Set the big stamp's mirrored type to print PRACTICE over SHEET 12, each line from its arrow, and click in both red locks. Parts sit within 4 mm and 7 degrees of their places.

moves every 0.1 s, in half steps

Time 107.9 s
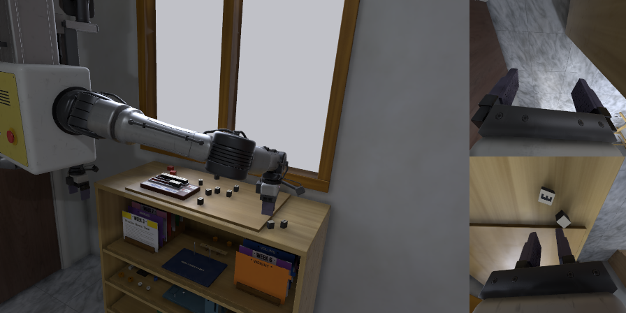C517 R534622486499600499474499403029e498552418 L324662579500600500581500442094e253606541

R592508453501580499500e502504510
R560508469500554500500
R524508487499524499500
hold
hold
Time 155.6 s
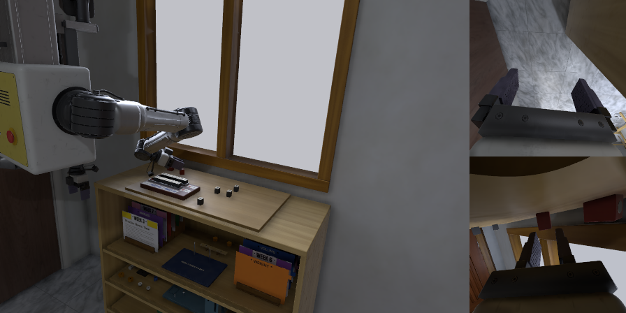C517 R444618584584546529467500595029e458556524 L324662579500600500581500442094e253606541

R499486499487500537500
R496500499484500548500
R494508497481500554500
R494510497481500554500
R494512497481500554500
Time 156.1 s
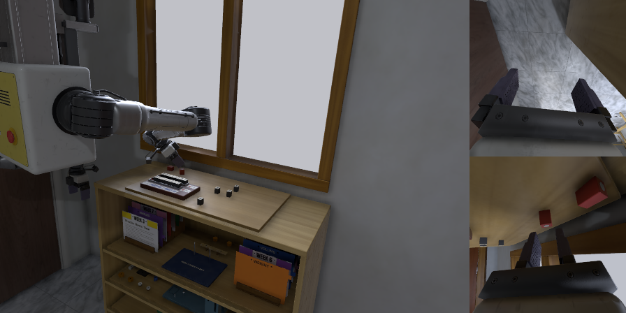C517 R443617584557580519467501594029e468554517 L325662579500600500581500442094e253606541

R494512497481500554500
R494510497481500554500
R496510499481500554500
R496508499484500551500
R496508499485500544500
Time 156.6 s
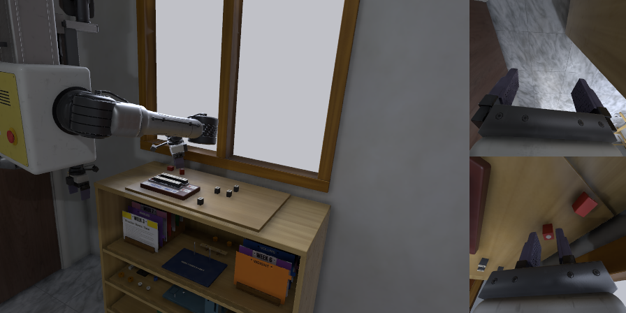C517 R441620583517598505467500594029e474560511 L325662579500600500581500442094e253606541

R497508500491500527500e503510494
R497508500
hold
R500502500500500500500
hold
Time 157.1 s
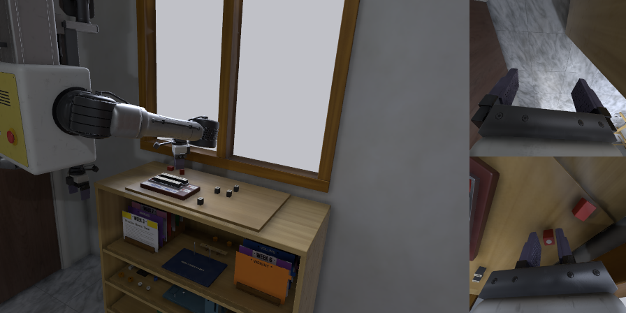C517 R441621583500600500467500594029e474561510 L324662579500600500581500442094e253606541

hold
hold
R501516501
R503528500
R501526499500502500500
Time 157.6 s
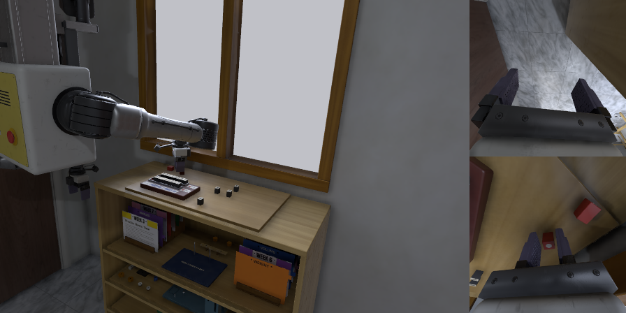C517 R441624583500600500467500594029e473563510 L325662579500600500581500442094e253606541

R500512500500502500471
hold
hold
hold
R501500499
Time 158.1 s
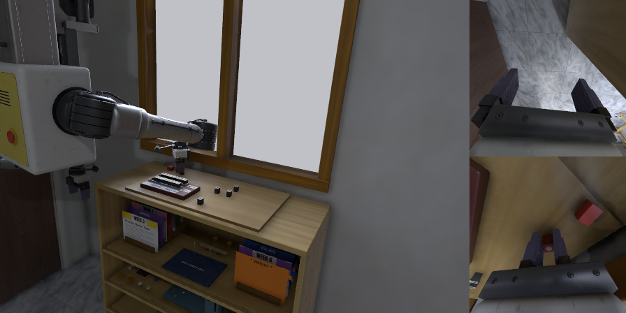C517 R441626583500600500468500595020e473564510 L325662579500600500581500442094e253606541

hold
R499498496500502500500
R486480483500516500500
R471462464500534500500
R452448440500556500500
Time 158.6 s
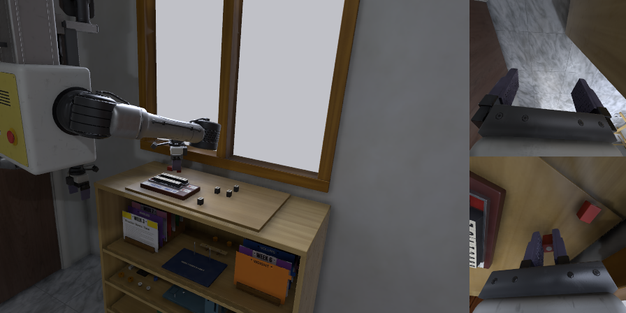C517 R437620578500600500484500599019e475563508 L325662579500600500581500442094e253606541

R438448421500572500500
R430450414499578501500e524492475
R435460418499574501500e515498481
R454484442499556501500e507504490
R471512464499534501500e500516494
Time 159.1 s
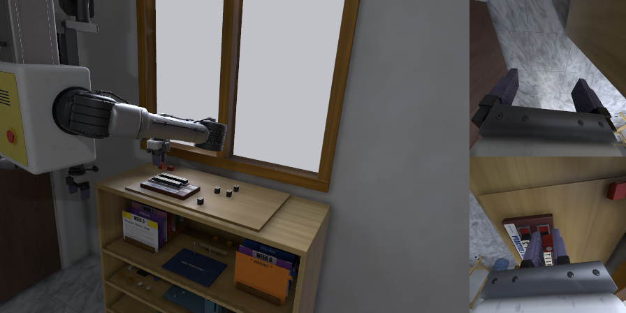C517 R423611560500600501540499592019e481562502 L324662579500600500581500442094e253606541

R487530485499516501500
R494536494
R500526500
R500514500
hold
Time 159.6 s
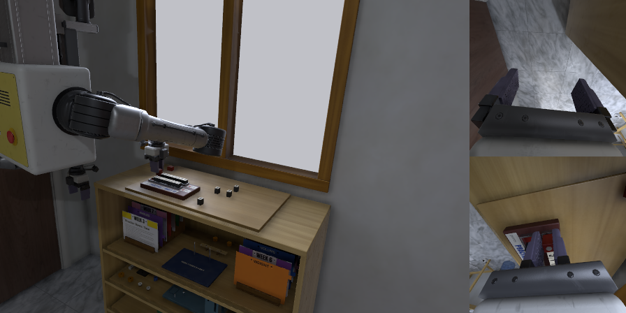C517 R421618558500600500546500589019e480566502 L325662579500600500581500442094e253606541

R500502500
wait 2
R503500500
R506502497
R508506497
R504510499
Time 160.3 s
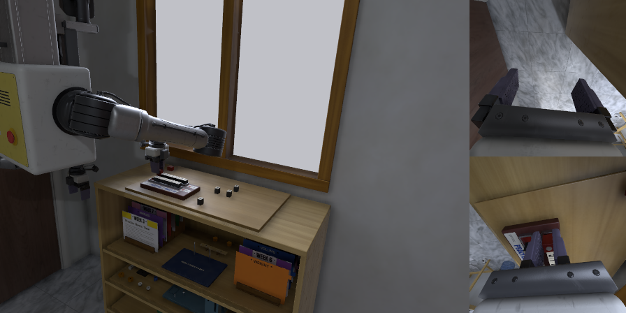C517 R422618558500600500546500589019e480566501 L325662579500600500581500442094e253606541

R500510500
R497510500
hold
hold
hold
